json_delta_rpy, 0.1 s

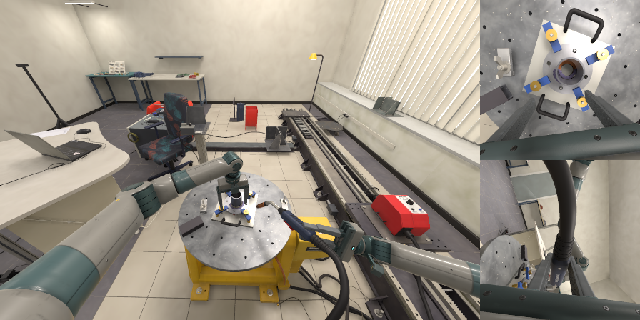R 450 -226 226, 17 97 15, 32 -20 93, 34. L 665 31 106, 0 0 -100, 28 -96 0, 112. Base. Head 0 35. Camera 144 -3 750, 81 0 -58, 0 -100 0

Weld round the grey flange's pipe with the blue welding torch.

{"right": {"grip": 0.18}, "left": {"position": {"x": 0.8, "y": 0.7, "z": -9.3}}}
